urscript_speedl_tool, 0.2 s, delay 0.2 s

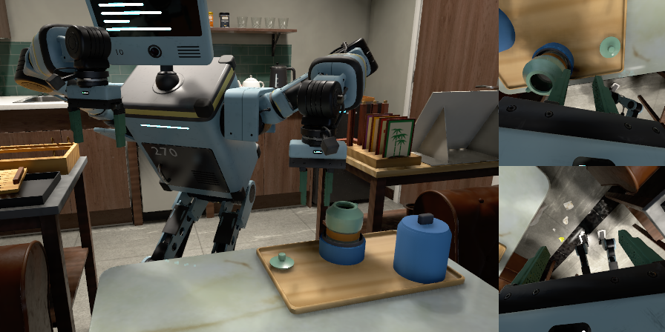R -341 176 840, 0 100 0, -93 0 36, 110. L 138 282 739, 0 100 0, -99 0 15, 36. Base. Camera 429, 0 27 96, 100 0 0

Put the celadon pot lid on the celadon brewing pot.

speedl(in_tool([0.000, 0.000, 0.000, 0.00, 0.00, 0.00]), a=5) # right
rq_move(0) # right
speedl(in_tool([0.057, 0.109, 0.151, 0.00, 0.00, 0.00]), a=5) # left
rq_move(171) # left
set_base([0.000, 0.000, 0.00])
